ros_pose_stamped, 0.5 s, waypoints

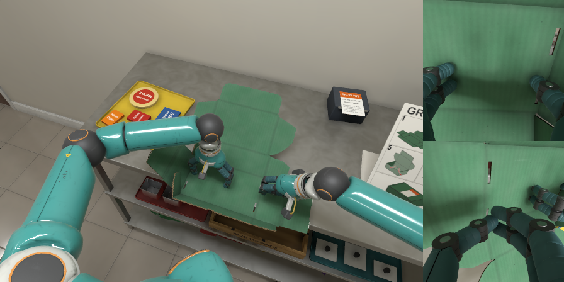R 462 -44 917, 23 50 -83, -14 86 48, 0, tips 0 -3 144, 12 5 146, -12 5 146. L 468 135 879, 1 -1 -100, -1 100 -1, 91, tips 0 54 146, 12 -54 146, -12 -54 147. Base. Camera 45 -21 1633, 58 21 -79, 34 -94 0
right_pose: {position: {x: 0.4618, y: -0.0443, z: 0.9174}, orientation: {x: -0.037, y: 0.957, z: 0.258, w: 0.128}}
right_gripper: {position: 0.0000}
right_thumb: {thumb_x: 0.0000, thumb_y: -0.0032, thumb_z: 0.1438}
right_index: {index_x: 0.0115, index_y: 0.0052, index_z: 0.1463}
right_middle: {middle_x: -0.0115, middle_y: 0.0052, middle_z: 0.1463}
left_pose: {position: {x: 0.4684, y: 0.1348, z: 0.8788}, orientation: {x: -0.006, y: 1.000, z: -0.003, w: 0.005}}
left_gripper: {position: 0.0910}
left_thumb: {thumb_x: 0.0000, thumb_y: 0.0539, thumb_z: 0.1458}
left_index: {index_x: 0.0115, index_y: -0.0545, index_z: 0.1464}
left_middle: {middle_x: -0.0115, middle_y: -0.0539, middle_z: 0.1466}
base: {forward: 0.0000, left: 0.0000, turn_left: 0.000}

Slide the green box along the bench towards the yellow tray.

right_pose: {position: {x: 0.4618, y: -0.0448, z: 0.9173}, orientation: {x: -0.036, y: 0.957, z: 0.258, w: 0.128}}
right_thumb: {thumb_x: 0.0000, thumb_y: -0.0027, thumb_z: 0.1437}
right_index: {index_x: 0.0115, index_y: 0.0043, index_z: 0.1460}
right_middle: {middle_x: -0.0115, middle_y: 0.0033, middle_z: 0.1462}
left_pose: {position: {x: 0.4711, y: 0.1830, z: 0.8654}, orientation: {x: -0.002, y: 1.000, z: -0.005, w: 0.005}}
left_gripper: {position: 0.0931}
left_thumb: {thumb_x: 0.0000, thumb_y: 0.0587, thumb_z: 0.1448}
left_index: {index_x: 0.0115, index_y: -0.0505, index_z: 0.1462}
left_middle: {middle_x: -0.0115, middle_y: -0.0523, middle_z: 0.1465}
base: {forward: 0.0002, left: -0.0001, turn_left: 0.000}
